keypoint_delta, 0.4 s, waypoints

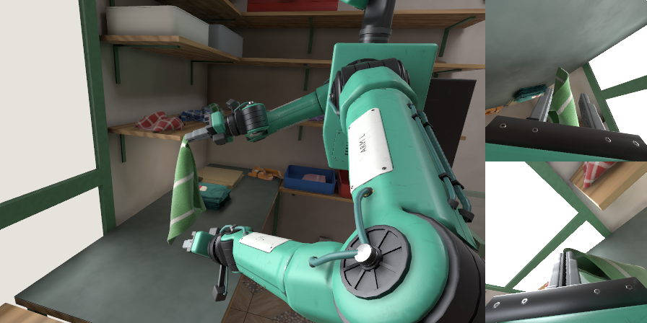R -152 168 809, -93 34 12, 31 59 74, 3. L -100 421 613, -55 48 69, -81 -50 -31, 45. Base. Camera 1387, 1 28 96, 100 -5 0

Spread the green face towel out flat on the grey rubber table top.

R500500500499497497502502503 L500500500 B500500500
